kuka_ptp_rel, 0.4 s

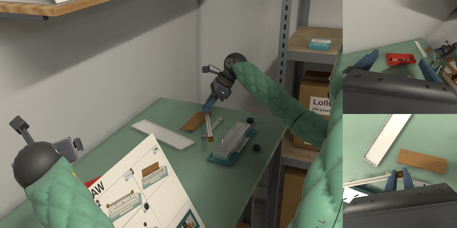R joints 4 7 30 104 29 -90 129, 661 -514 919, 48 21 -85, 43 -90 2, 17. L joints 6 46 -13 116 -100 43 -21, 718 271 1128, 58 -72 -38, -70 -68 22, 110. Torso joints 941. Base. Camera 116 865 1584, 41 -81 -42, -90 -44 -3

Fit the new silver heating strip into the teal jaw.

R: PTP_REL {A1 -6.82, A2 -5.81, A3 6.59, A4 8.30, A5 -2.42, A6 5.27, A7 6.46}
R: GRIP(9.9)
L: PTP_REL {A1 0.07, A2 -0.05, A3 -0.07, A4 -0.10, A5 -0.01, A6 0.02, A7 -0.03}
